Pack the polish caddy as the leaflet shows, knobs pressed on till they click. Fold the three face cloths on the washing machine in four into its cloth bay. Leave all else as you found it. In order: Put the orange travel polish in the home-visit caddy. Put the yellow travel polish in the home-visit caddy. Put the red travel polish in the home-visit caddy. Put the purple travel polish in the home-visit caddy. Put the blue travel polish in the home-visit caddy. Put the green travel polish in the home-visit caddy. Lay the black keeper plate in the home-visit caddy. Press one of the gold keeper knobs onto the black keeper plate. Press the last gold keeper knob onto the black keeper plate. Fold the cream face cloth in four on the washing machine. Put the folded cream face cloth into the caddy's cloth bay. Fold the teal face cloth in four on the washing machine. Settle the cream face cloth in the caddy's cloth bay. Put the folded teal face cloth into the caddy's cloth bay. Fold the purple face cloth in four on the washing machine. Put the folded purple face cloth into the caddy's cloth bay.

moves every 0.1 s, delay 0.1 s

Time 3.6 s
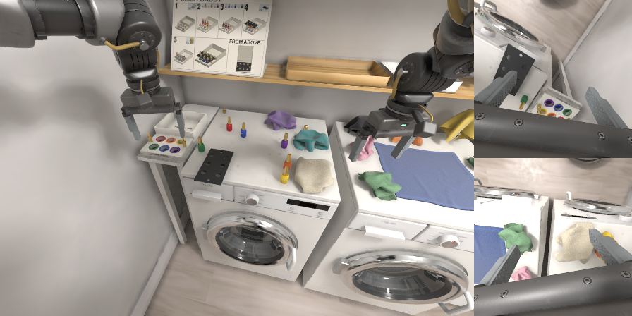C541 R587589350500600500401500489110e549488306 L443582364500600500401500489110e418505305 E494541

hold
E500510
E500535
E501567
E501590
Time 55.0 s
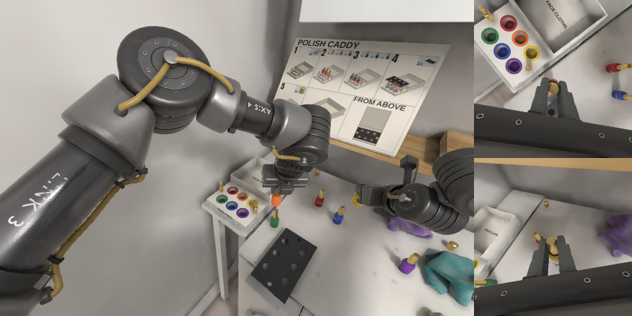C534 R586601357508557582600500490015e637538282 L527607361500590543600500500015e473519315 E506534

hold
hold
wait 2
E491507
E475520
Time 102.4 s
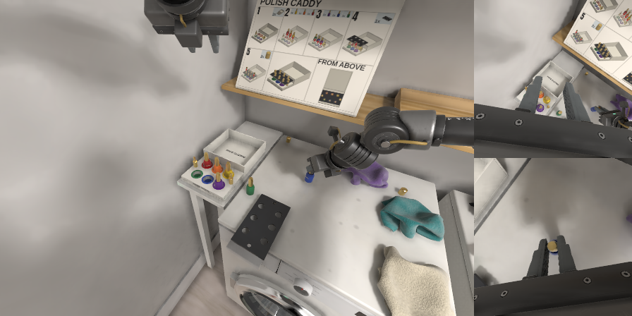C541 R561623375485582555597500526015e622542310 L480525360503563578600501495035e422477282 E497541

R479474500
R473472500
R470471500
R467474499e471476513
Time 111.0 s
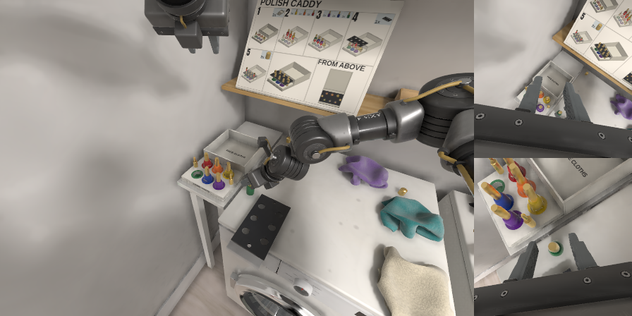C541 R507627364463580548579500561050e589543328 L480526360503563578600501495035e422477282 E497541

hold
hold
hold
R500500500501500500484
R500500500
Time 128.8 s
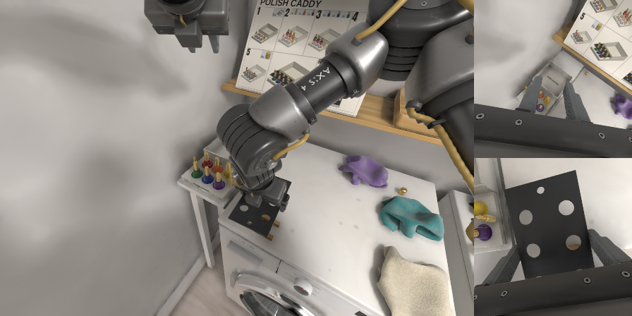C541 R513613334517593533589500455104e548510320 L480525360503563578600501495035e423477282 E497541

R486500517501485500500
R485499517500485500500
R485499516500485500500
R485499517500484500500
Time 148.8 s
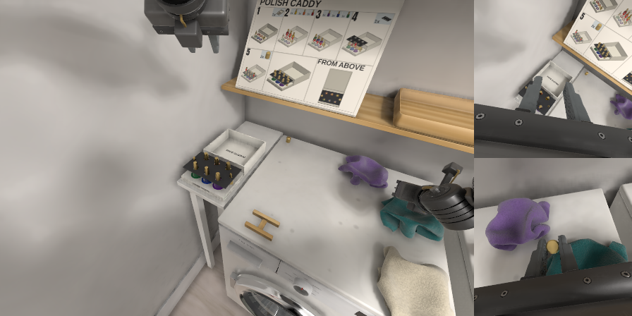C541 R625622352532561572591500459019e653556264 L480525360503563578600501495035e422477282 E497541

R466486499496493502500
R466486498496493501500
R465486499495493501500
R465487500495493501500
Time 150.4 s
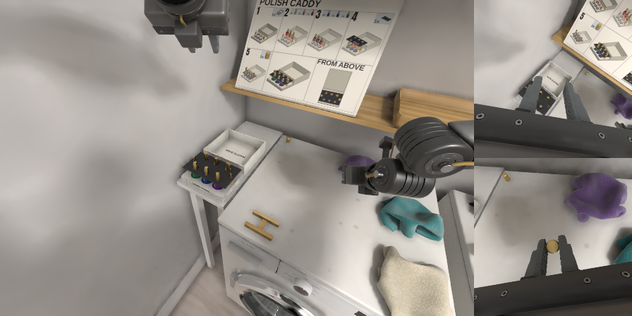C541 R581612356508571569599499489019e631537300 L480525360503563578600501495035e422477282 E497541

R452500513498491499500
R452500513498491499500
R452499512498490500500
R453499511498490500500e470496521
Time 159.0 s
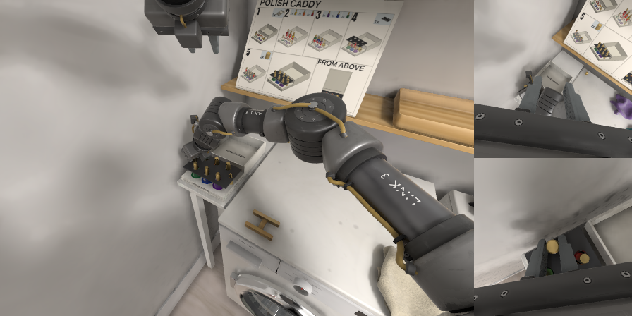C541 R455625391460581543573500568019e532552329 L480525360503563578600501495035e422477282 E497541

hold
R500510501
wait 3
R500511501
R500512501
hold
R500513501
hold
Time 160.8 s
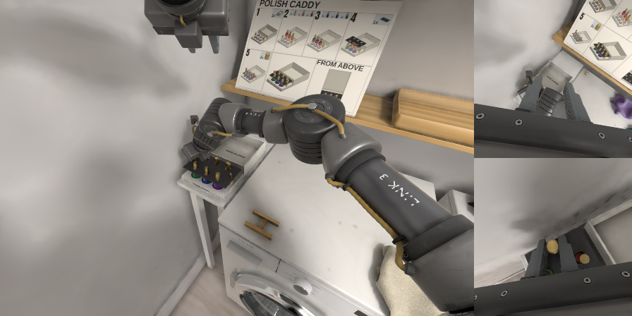C541 R454625392459580544573500568019e532553329 L480525360503562578600501495035e422477283 E497541

R499517502
hold
R499518502
hold
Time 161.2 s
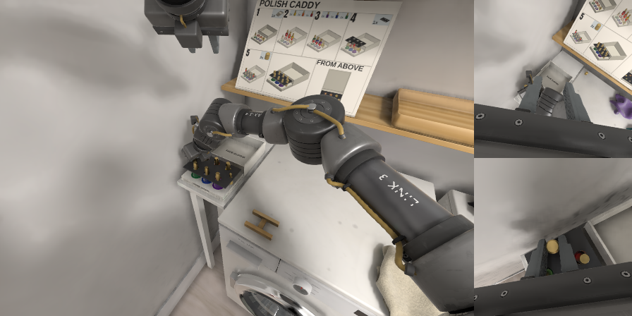C541 R454625392459580544573500568019e532553330 L480525360503562578600501495035e422477283 E497541

hold
R499520502
hold
R499522502
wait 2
R499523502
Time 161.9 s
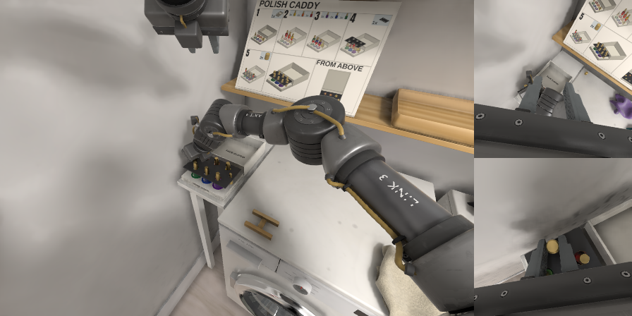C541 R454625393459580544573500568019e532553330 L480525360503562578600501495035e422477284 E497541

R499524502
R499525502
R499526502
hold
hold
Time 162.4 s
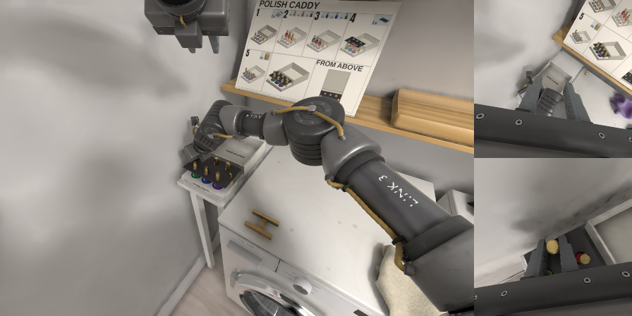C541 R454626393459579545573500568020e532554330 L480525360503562578600501495035e422477284 E497541

R499521501
R499519501
R499516501
R500514501
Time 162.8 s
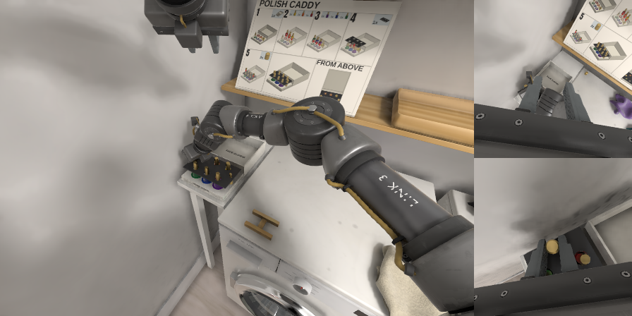C541 R454626393459579544573500568019e532554330 L480525360503562578600501495035e422477283 E497541

R500512500
R500510500
R500507500
R500505500
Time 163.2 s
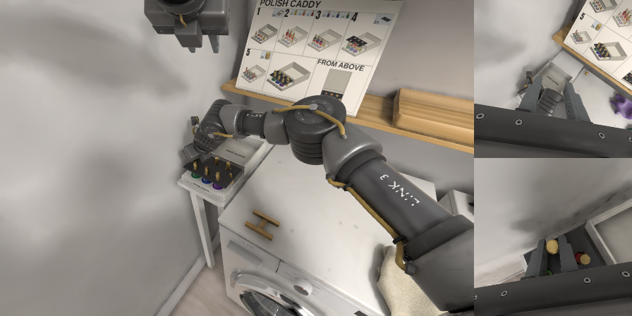C541 R454626392459580544573500568019e533553329 L480525360503563578600501495035e422477283 E497541

R500503499
R500501499
R500500499
hold
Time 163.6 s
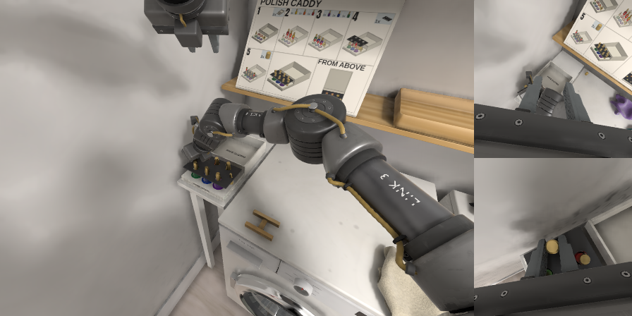C541 R455626391460581543573500568019e533553328 L480525360503563578600501495035e423477282 E497541

hold
R500499499
hold
R500498499
R500497499
hold
hold
R500498499
R500499499
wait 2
R500500499500500500512
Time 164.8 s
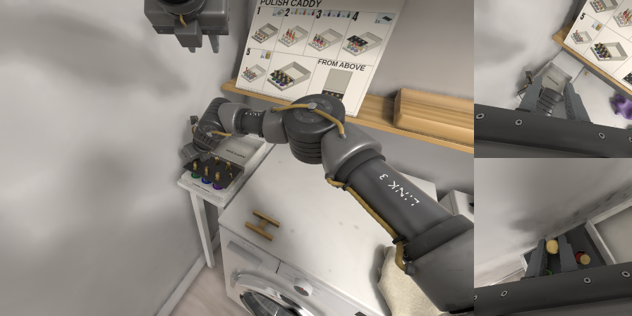C541 R455626391460581543573500568019e532552328 L480525360503563578600501495035e423477282 E497541

hold
hold
R501500500
hold
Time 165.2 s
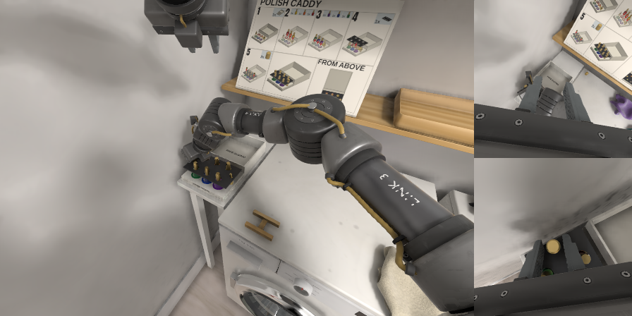C541 R454626391460581543573500568031e532552328 L480525360503563578600501495035e423477282 E497541

hold
hold
hold
R500496499
R500492499
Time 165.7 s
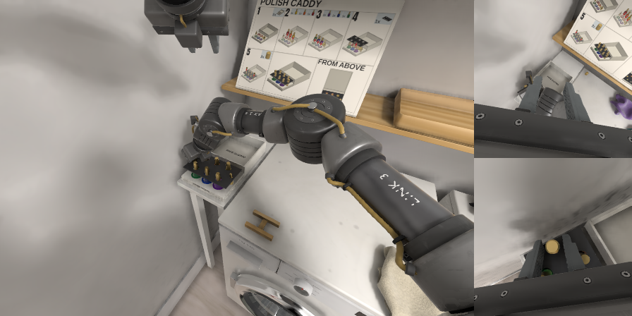C541 R455626391460581543573500568031e532552328 L480526360503563578600501495035e423477282 E497541

R500489500
R500489500
R500490500
R501489499
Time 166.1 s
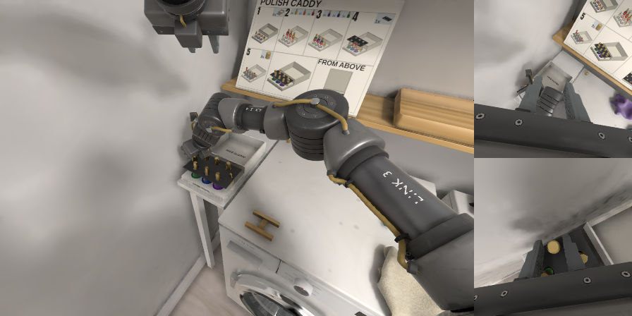C541 R455622391460581543573500568031e533550328 L480525360503563578600501495035e423477282 E497541

R504482497
R510475495
R520479493503501503500
R529488492507502505500
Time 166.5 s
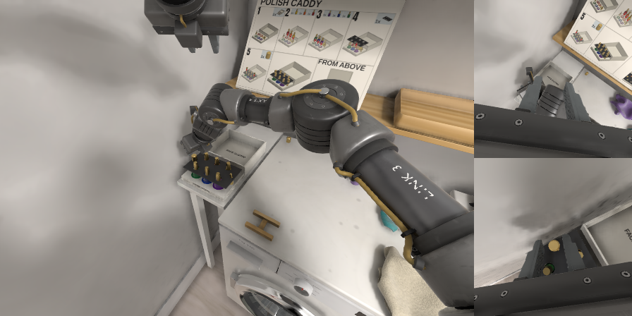C541 R457614390460581543573500568031e540543329 L480526360503563578600501495035e423477282 E497541

R535495491509503507500
R536494491509504508500
R536495491508504508500
R535495491508503508500e551501499
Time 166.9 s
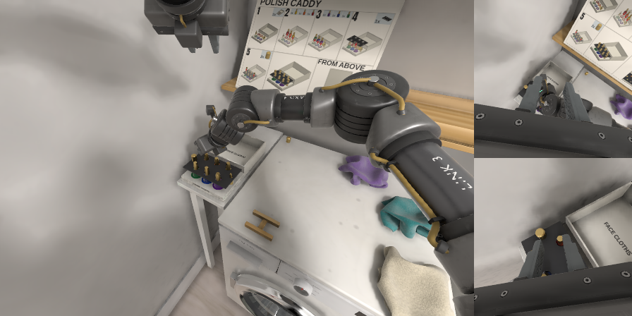C541 R469612387456572553576499565031e556543332 L480526360503563578600501495035e422477282 E497541

R535495490509503508500e549504497
R533495491509503507500
R522498494505502505500
R509499498502501502500
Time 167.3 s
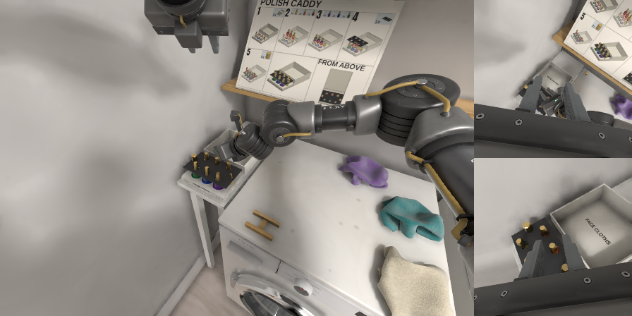C541 R483609383451560563579500561031e576545331 L480526360503563578600501495035e422477282 E497541

hold
hold
hold
hold
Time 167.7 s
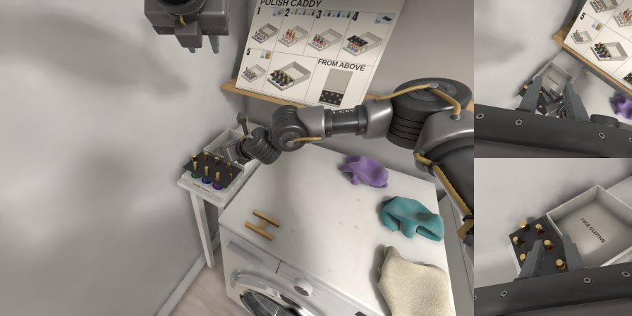C541 R485609383451558564579500561031e579546331 L480526360503563578600501495035e423477282 E497541

R517502501501503501511
R533504501502506501500
R543506501503508502500
R544505501503509502500
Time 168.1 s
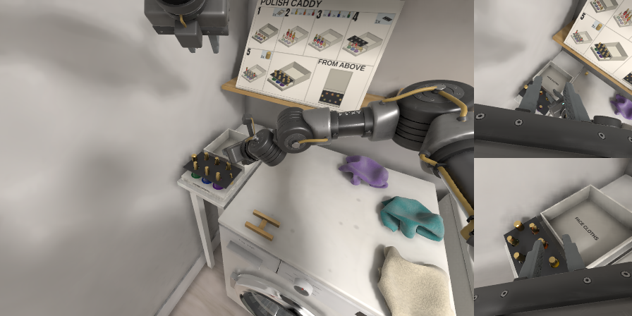C541 R491610383453557567582500558036e584547330 L480526360503563578600501495035e423477282 E497541

R544506501503509502500e531504490
R543505501503509501500e529504490
R542505501503508501500e531506487
R542506500503508501500e531510487
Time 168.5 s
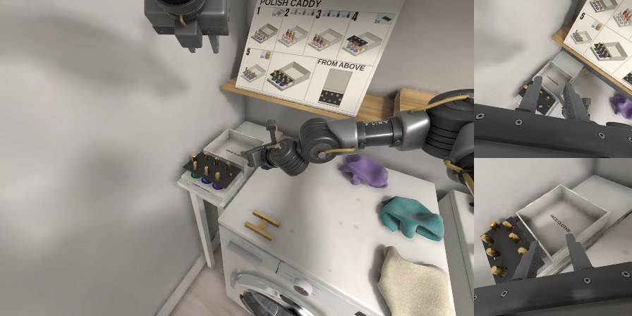C541 R508612384460553575588500547042e597549326 L480526360503563578600501495035e422477282 E497541

R543506500503508502500e532510484
R543506501503509502500e529509484
R541507503503509501500
R538508505503508501500
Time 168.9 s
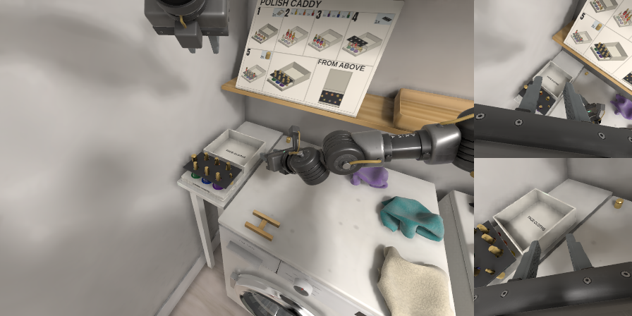C541 R525614384468549581593500537042e609553320 L480526360503563578600501495035e422477282 E497541

R534511509502508501500
R531514513501507500500
R526516517501507500500
R524518519500507500500
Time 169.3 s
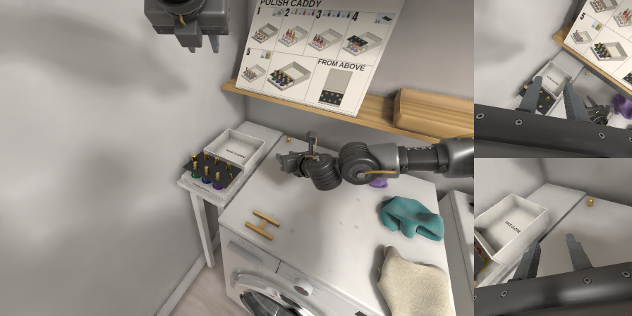C541 R539618387476547585596500527042e616557316 L480525360503563578600501495035e422477282 E497541

R522519520500507500500
R522518520500507500500
R521517521500507500500e495508503
R519515522500506500500e492505505
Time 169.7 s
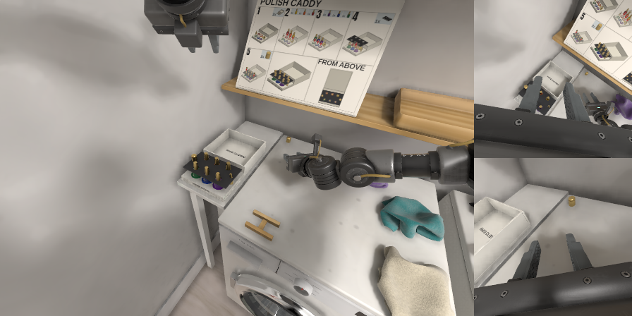C541 R549626395485547587598500517042e617562315 L480525360503563578600501495035e423477282 E497541

R515512524500504500500
R511510526
R507507528
R505506529
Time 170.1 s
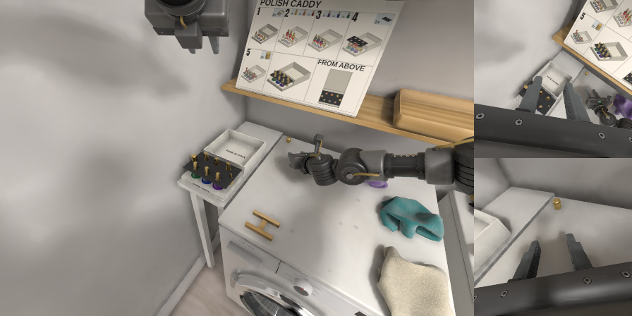C541 R555631405490547588599500512042e614565317 L480526360503563578600501495035e422477282 E497541

R505505529
R504504529
R504504528
R503504526
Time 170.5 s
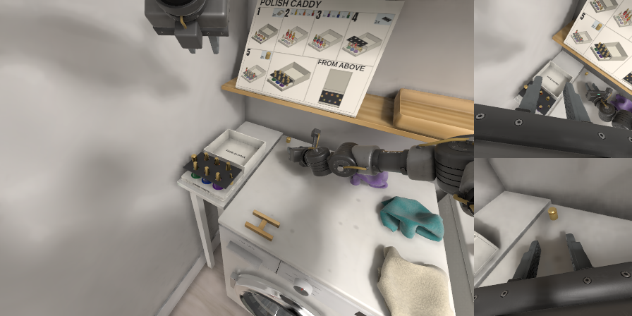C541 R557634417490547588599500512042e608567320 L480526360503563578600501495035e422477282 E497541

R502503523
R501503519
R499502516
R498502515
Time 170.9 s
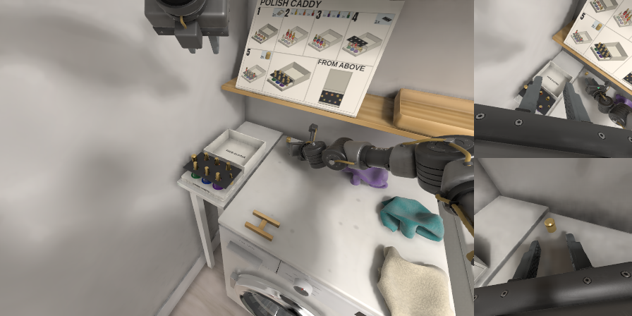C541 R557635426490547588599500512042e602570323 L480526360503563578600501495035e422477282 E497541

R498502514
R499502513
R499501508
hold
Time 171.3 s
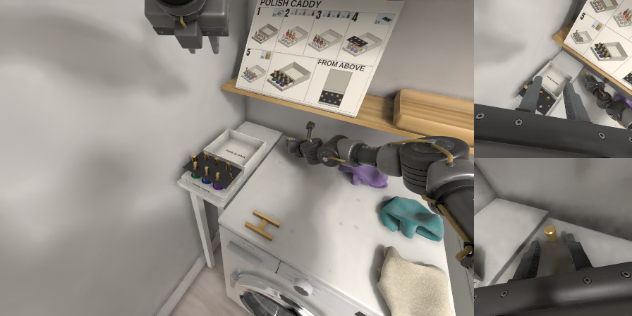C541 R557636432490547588599500512042e596572325 L480526360503563578600501495035e423477282 E497541

hold
R500499500
hold
R500500502
R499501505
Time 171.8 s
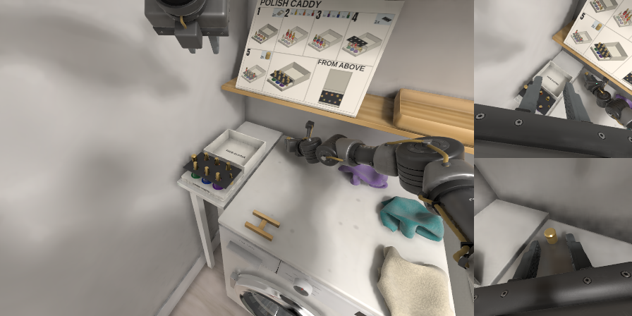C541 R557636433490547588599500512042e595572325 L480526360503563578600501495035e422477282 E497541

R498502508
R498502509
R498503510
R498502509
